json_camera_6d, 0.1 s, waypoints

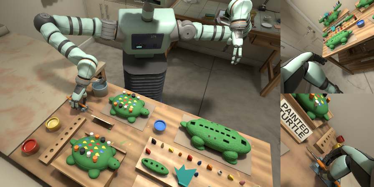R -284 56 754, -11 63 77, -50 64 -59, 22, tips 13 22 104, 20 56 106, 6 56 105. L 418 -178 739, -1 67 75, -7 -74 66, 81, tips 13 10 103, 18 -89 104, 3 -90 105. Base. Camera 632, 2 -67 -74
{"right": {"position": [-0.284, 0.056, 0.754], "rotation": [0.859, 0.449, -0.246, -0.501, 0.637, -0.586], "gripper": 0.022, "thumb": [0.013, 0.022, 0.104], "index": [0.020, 0.056, 0.106], "middle": [0.006, 0.056, 0.105]}, "left": {"position": [0.418, -0.178, 0.739], "rotation": [-0.997, 0.045, -0.060, -0.073, -0.744, 0.664], "gripper": 0.081, "thumb": [0.013, 0.010, 0.103], "index": [0.018, -0.089, 0.104], "middle": [0.003, -0.090, 0.105]}, "base": [0.000, 0.000, 0.000]}

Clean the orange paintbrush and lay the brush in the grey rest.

{"right": {"position": [-0.284, 0.039, 0.738], "rotation": [0.859, 0.449, -0.246, -0.501, 0.637, -0.586], "gripper": 0.022, "thumb": [0.013, 0.022, 0.104], "index": [0.020, 0.056, 0.106], "middle": [0.006, 0.057, 0.105]}, "left": {"position": [0.419, -0.177, 0.739], "rotation": [-0.997, 0.045, -0.060, -0.073, -0.744, 0.665], "gripper": 0.081, "thumb": [0.013, 0.010, 0.103], "index": [0.018, -0.089, 0.104], "middle": [0.003, -0.090, 0.105]}, "base": [0.000, 0.000, 0.000]}
